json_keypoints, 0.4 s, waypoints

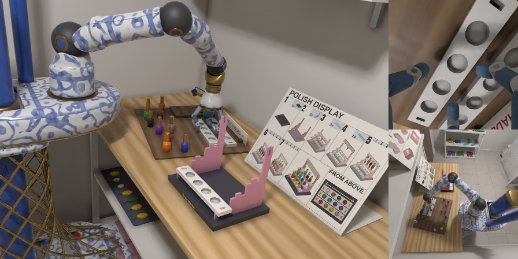R 553 -91 40, 0 1 -100, 98 -21 0, 68, tips 0 -43 146, 36 21 146, -36 21 146. Base. Camera -201 -1143 626, 50 76 -42, 86 -51 10
{"arm": {"points": [553.4, -91.6, 160.3, 510.1, -81.3, 40.6, 596.0, -99.9, 40.1], "thumb": [0.0, -42.7, 146.1], "index": [36.2, 20.8, 146.4], "middle": [-36.0, 20.6, 146.0]}, "base": [0.0, 0.0, 0.000]}

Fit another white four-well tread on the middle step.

{"arm": {"points": [552.4, -91.3, 143.3, 508.3, -80.8, 23.5, 596.2, -99.9, 23.2], "thumb": [0.0, -42.3, 146.0], "index": [36.8, 21.3, 146.8], "middle": [-37.3, 22.0, 146.4]}, "base": [0.1, 0.0, 0.000]}
